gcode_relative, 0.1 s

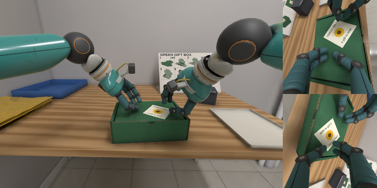R 569 -93 106, 60 32 -73, 63 38 68, 15, tips 0 -17 146, 12 15 147, -12 15 147. L 600 19 96, 35 -56 -75, -92 -4 -40, 12, tips 0 15 146, 12 -14 146, -12 -14 146. Base. Head 0 18. Camera 201 0 261, 95 0 -31, 0 -100 0

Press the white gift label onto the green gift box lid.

T1 G91 G1 X-5.1 Y2.0 Z-0.4 A-0.3 B-0.1 C3.7 S14.2
T2 G91 G1 X0.0 Y0.0 Z0.0 A0.0 B0.0 C0.0 S19.0
